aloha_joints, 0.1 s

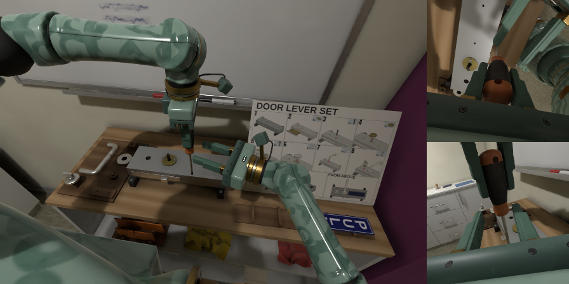R joints 15 43 -10 123 133 -57 -49, 436 -128 223, 25 97 -1, 97 -25 3, 44. L joints 121 -4 -96 80 143 -105 31, 450 -91 257, 1 1 -100, -99 -10 -1, 33. Torso joints 254. Base. Camera 105 -202 584, 72 10 -69, 15 -99 1
[2.118, -0.078, -1.680, 1.391, 2.502, -1.830, 0.546, 0.30, 0.263, 0.753, -0.173, 2.138, 2.317, -0.997, -0.854, 0.40, 0.254, 0.000, 0.000, 0.000]

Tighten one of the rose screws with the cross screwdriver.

[2.193, -0.052, -1.789, 1.395, 2.557, -1.729, 0.909, 0.00, 0.264, 0.753, -0.174, 2.139, 2.316, -0.996, -0.853, 0.40, 0.254, 0.000, 0.000, 0.000]
